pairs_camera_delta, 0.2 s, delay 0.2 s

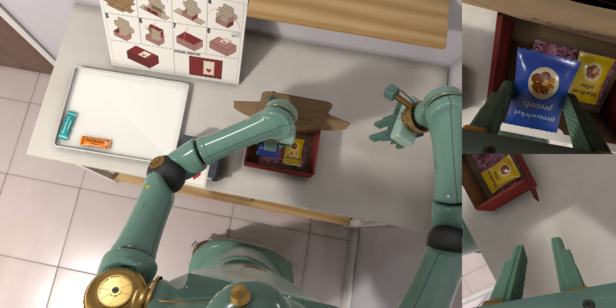R 373 -58 943, -29 15 95, 44 -86 27, 29. L 109 -34 1049, 1 21 98, 98 17 -5, 57. Base. Camera 1923, -1 -22 -98

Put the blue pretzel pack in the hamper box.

R: position x=-1 y=+0 z=+0 | L: position x=+6 y=+11 z=+69 rotation rx=+0.4 ry=+0.6 rz=-0.4 grip=+15 | base forward=+0 left=+0 turn_left=+0.0
